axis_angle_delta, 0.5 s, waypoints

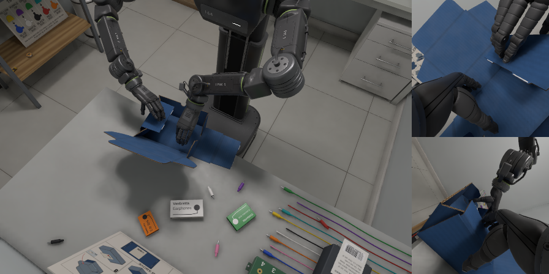R 496 -84 873, 38 30 -88, -12 95 27, 81, tips 12 -6 104, 17 90 104, 3 87 105, -11 85 102, -23 85 87. L 482 53 847, 1 0 -100, -100 0 -1, 77, tips 12 4 105, 17 -83 106, 4 -88 106, -10 -90 102, -23 -88 86. Base. Camera 921 375 1740, -45 -23 -86, -51 86 3

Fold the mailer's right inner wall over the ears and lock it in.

right position: 0.4 -0.3 -1.8; rotation: -0.97 0.13 -0.19 3.7; gripper: 6.6; thumb: 0.0 0.0 0.0; index: 0.2 -3.4 0.3; middle: 0.3 -1.7 0.1; ring: 0.0 0.0 0.0; little: 0.0 0.0 0.1
left position: 1.4 4.1 6.8; rotation: -0.90 0.36 0.25 13.2; gripper: 7.1; thumb: 0.0 -0.3 -0.1; index: 0.0 0.3 -0.1; middle: 0.0 0.6 0.0; ring: 0.0 0.8 0.0; little: 0.0 0.4 0.3
base: 0.0 0.0 0.0
